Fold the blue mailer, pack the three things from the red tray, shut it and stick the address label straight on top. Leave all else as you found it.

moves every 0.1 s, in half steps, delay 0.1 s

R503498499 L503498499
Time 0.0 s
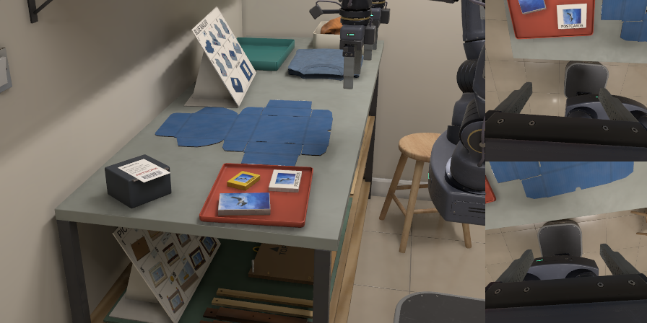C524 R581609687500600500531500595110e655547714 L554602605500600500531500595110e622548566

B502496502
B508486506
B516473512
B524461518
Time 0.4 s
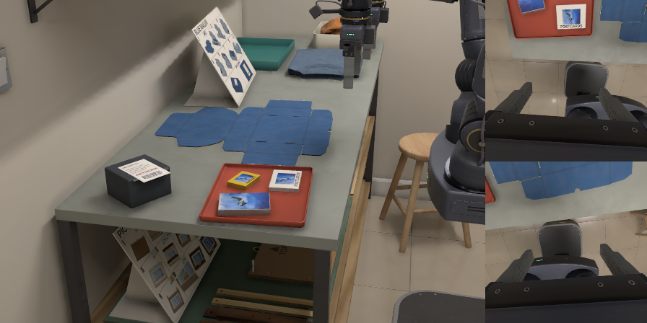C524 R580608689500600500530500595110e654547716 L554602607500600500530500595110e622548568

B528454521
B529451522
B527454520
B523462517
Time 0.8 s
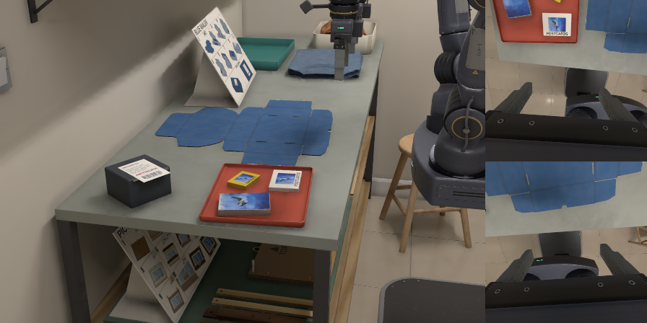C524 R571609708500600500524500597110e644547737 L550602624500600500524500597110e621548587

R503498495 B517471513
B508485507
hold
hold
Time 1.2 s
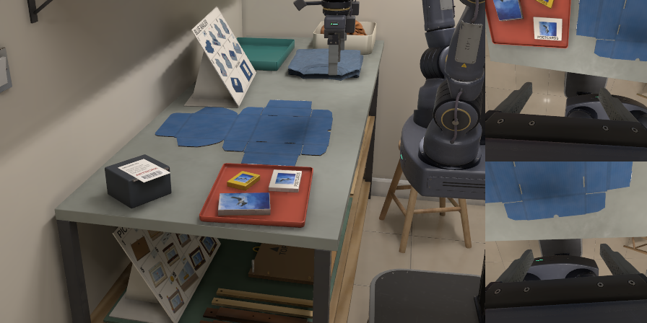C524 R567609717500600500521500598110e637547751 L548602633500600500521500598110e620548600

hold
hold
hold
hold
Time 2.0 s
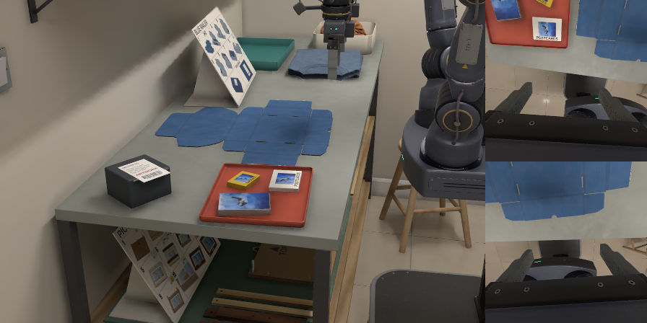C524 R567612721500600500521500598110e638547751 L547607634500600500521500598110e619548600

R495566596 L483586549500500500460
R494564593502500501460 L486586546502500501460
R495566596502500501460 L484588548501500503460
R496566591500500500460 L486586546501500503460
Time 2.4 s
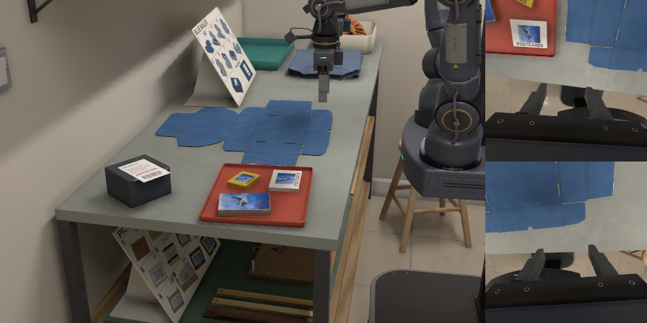C524 R565627742500600500521500598064e639547754 L543627645501600500521500598055e609548604

R496568591500500500460 L486586546500500500460
R496572584502500501460 L490582539500500500466
R494578573502500501472 L493578534
R497578544 L498570528
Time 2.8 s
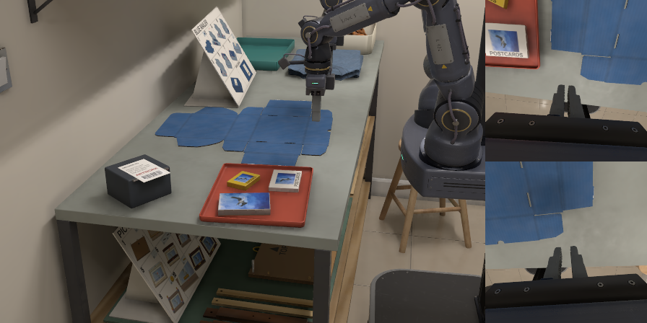C524 R563643761500600500521500598007e635549756 L541645654501600499521500598000e596550611

R496582519 L500570524
R496578495 L504568519
R497574483 L505566518
R499546484 L505540511
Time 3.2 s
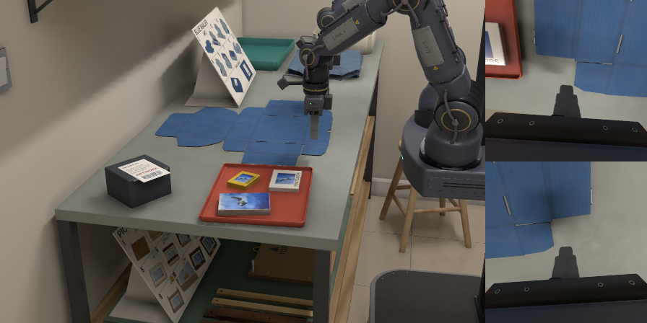C524 R562660764501600500521500598000e625552759 L540661659500600500521500598000e587553616

hold
hold
L501498498
R501498498
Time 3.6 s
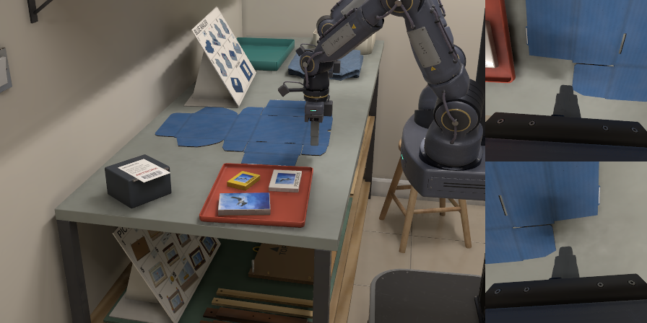C524 R562664763500600500521500598000e621554759 L541664660500600500521500598000e584555619

hold
hold
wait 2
R492516497499498502500 L494518498502498501500
R485534494 L488536497
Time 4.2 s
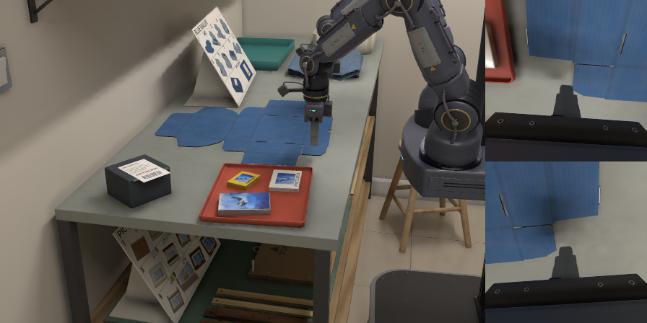C524 R562664763500600500521500598000e621554759 L540664660500600500521500598000e584555619

R487542494 L490542500
R496538495 L498538503
R502524494 L504526505
R501512491 L505514506
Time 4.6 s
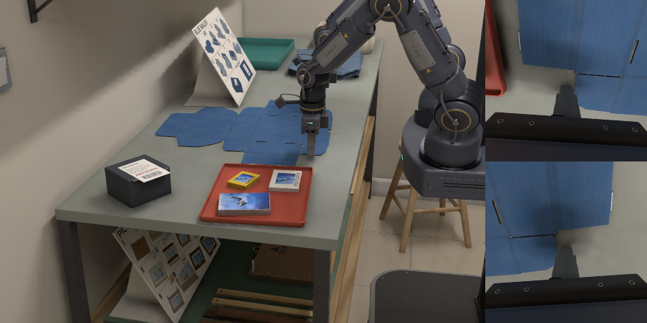C524 R559673762500600500520500598000e614557760 L539673660500600500520500598000e578558621

R500506490 L503504509
R499502487 L505504513
R497498486 L505500513
R499492487 L504494512
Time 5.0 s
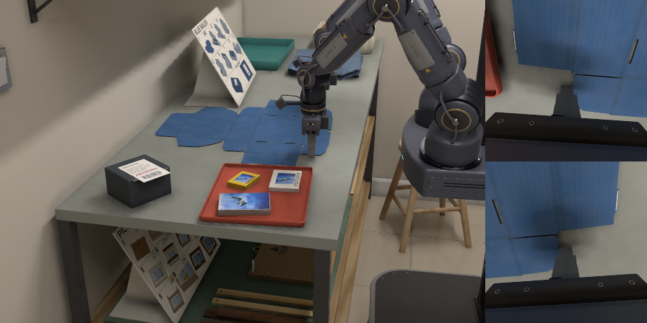C524 R559673760500600500520500598000e613557759 L539673661500600500520500598000e577558623

R499480487 L504482512
R500470486 L505470513
R498464482 L506462519
R497460476 L506460523
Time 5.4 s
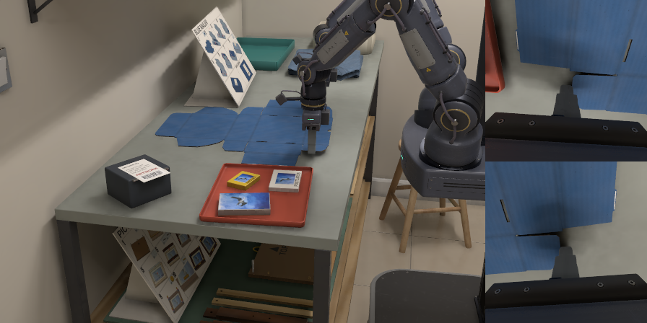C524 R559669760500600501520499598000e615556758 L539670662500600499520501598000e579557623

R494462469 L507460529
R496468471 L507468529
R500488493 L503488507
R505514518 L498514482
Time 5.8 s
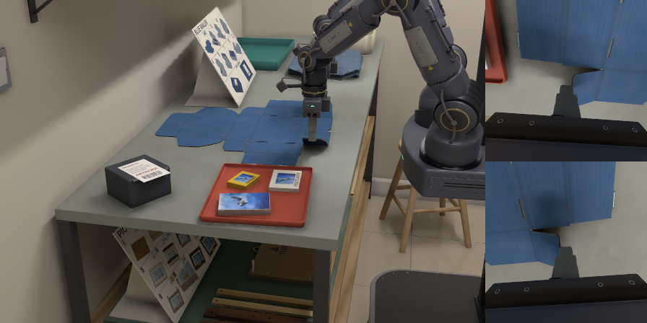C524 R559662756500600501520499598000e619553757 L540662665500600499520501598000e583555622

R507546529 L495544472
R504560522 L497560476
R503546502 L501546496
R500520486 L504520512
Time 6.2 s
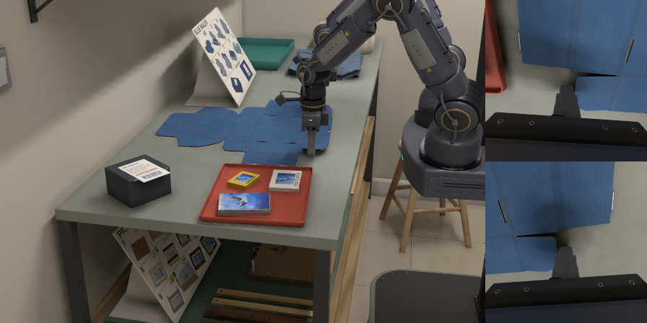C524 R559672761500600500520500598000e615556759 L539672661500600500520500598000e579557622

R498490482 L508490517
R497468483 L506470516
R496458478 L507458522
R495458472 L506456526
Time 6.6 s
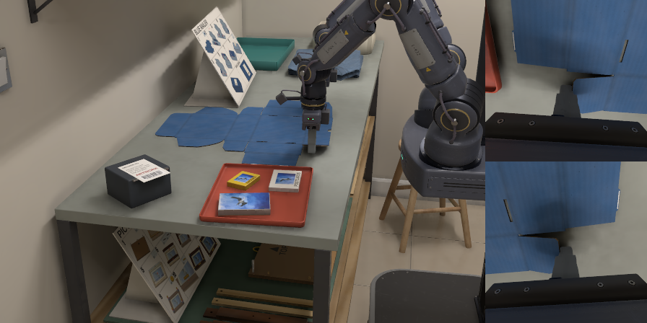C524 R559669758500600500520500598000e615556758 L539669664500600500520500598000e579557623

R495460465 L509460533
R494462459 L509462540
R492466451 L512466550
R491474446 L513474555
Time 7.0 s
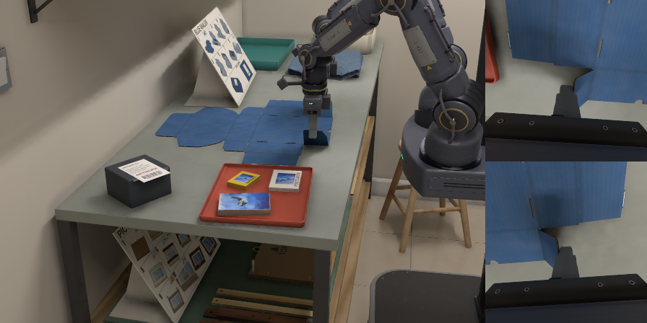C524 R558661751500600500520500598000e618553756 L541661671500600500520500598000e582555624

R489482442 L512484557
R489492439 L514494558
R489510442 L513510555
R492526448 L514526551
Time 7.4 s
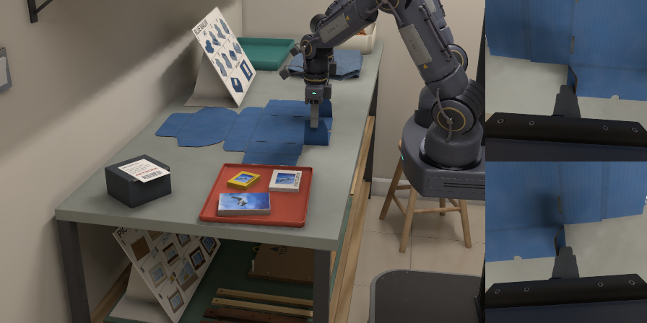C524 R555659739500600500520500598000e617552752 L543659683500600500520500598000e582555630

R495538458 L509538543
R497542469 L507544529
R498544482 L505544518
R501532496 L502530504
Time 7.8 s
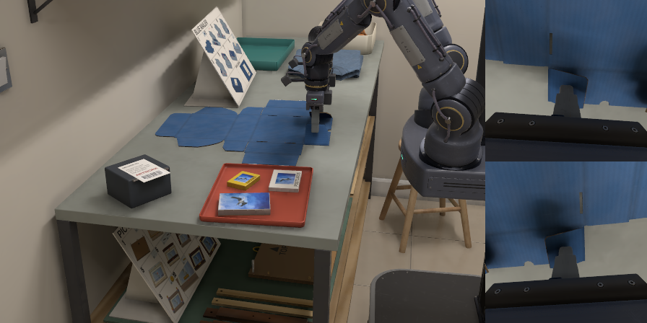C524 R553667731500600500520500598000e610554748 L545667691500600500520500598000e578559638

R502468526 L493466475e507490468
R498400557 L477402448
R468398578 L442400436
R432440589 L403440441
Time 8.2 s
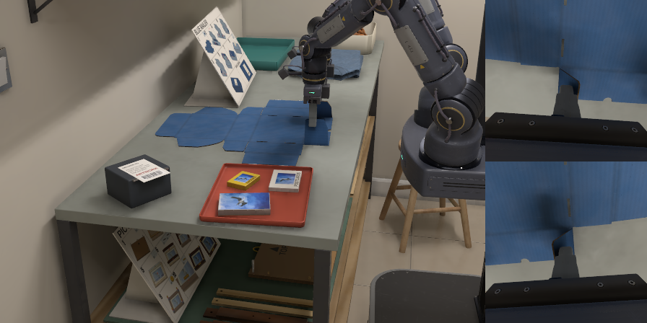C524 R552657739499600500520501598000e614553750 L541657685499600501520499598000e580557633

R398484600 L366484447
R383510599 L353510453
R378528593 L351528459
R377538588 L352538464
